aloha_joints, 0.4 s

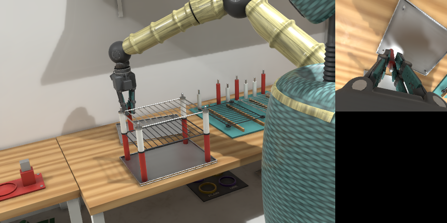R joints 129 -6 37 70 -27 -67 53, 837 134 136, -1 -2 -100, -20 -98 2, 15. Torso joints 531. Base. Camera -422 780 651, 78 -52 -36, -58 -81 -8
[2.259, -0.103, 0.647, 1.230, -0.479, -1.167, 0.921, 0.14, 0.531, 0.000, 0.000, 0.000]

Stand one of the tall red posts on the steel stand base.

[2.241, -0.137, 0.657, 1.188, -0.472, -1.176, 0.933, 0.00, 0.531, 0.000, 0.000, 0.000]
